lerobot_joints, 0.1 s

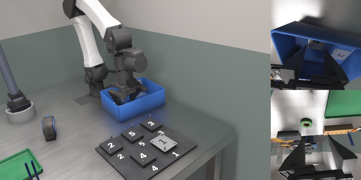R joints -1 -34 135 40 87 -9, 306 -302 122, 64 4 -77, -13 99 -6, 75. L joints -3 -13 138 49 89 -9, 237 314 24, 10 -1 -99, 11 99 1, 58. Camera 910 -135 476, -71 54 -45, 63 77 -8
{"right_j1.pos": -0.7, "right_j2.pos": -34.3, "right_j3.pos": 134.7, "right_j4.pos": 39.7, "right_j5.pos": 87.3, "right_j6.pos": -8.7, "right_grip.pos": 100, "left_j1.pos": -2.7, "left_j2.pos": -13.0, "left_j3.pos": 138.0, "left_j4.pos": 49.1, "left_j5.pos": 89.4, "left_j6.pos": -9.2, "left_grip.pos": 77}

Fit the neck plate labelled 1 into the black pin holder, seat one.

{"right_j1.pos": -0.7, "right_j2.pos": -34.3, "right_j3.pos": 134.7, "right_j4.pos": 39.7, "right_j5.pos": 87.3, "right_j6.pos": -8.7, "right_grip.pos": 100, "left_j1.pos": -2.7, "left_j2.pos": -10.9, "left_j3.pos": 138.0, "left_j4.pos": 49.1, "left_j5.pos": 89.4, "left_j6.pos": -9.2, "left_grip.pos": 77}
